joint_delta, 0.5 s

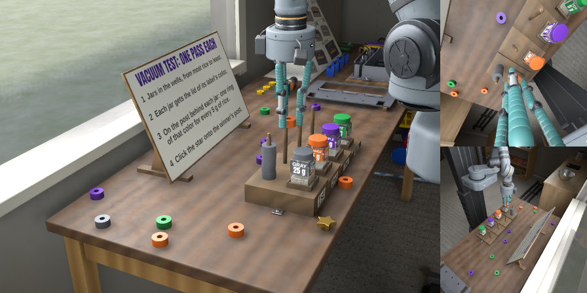R joints -57 90 28 113 -12 47 -31, 429 -50 176, 0 1 -100, -25 -97 -1, 29. Torso joints 773. Base. Camera 71 939 590, 43 -80 -42, -89 -46 -4

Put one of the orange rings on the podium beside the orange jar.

R580465564420497511491494
